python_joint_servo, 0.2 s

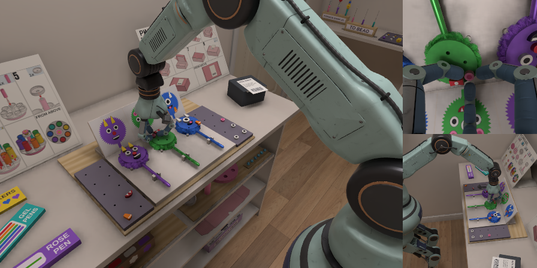R joints 7 44 81 2 47 -51, 564 -73 57, -1 1 -100, 74 68 0, 20, tips 0 -18 132, 16 9 132, -15 9 132. Torso joints 272. Base. Camera 60 393 606, 44 -65 -62, -80 -59 4
arm.servo_j([0.125, 0.768, 1.417, 0.030, 0.825, -0.888])
arm.gripper.move(0.020)
arm.move_thumb(0.000, -0.018, 0.132)
arm.move_index(0.016, 0.009, 0.132)
arm.move_middle(-0.015, 0.009, 0.132)
torso.move(0.272)
base.move(0.000, 0.000, 0.000)

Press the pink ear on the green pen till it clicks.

arm.servo_j([0.126, 0.762, 1.416, 0.030, 0.831, -0.888])
arm.move_thumb(0.000, -0.018, 0.133)
arm.move_middle(-0.016, 0.009, 0.133)
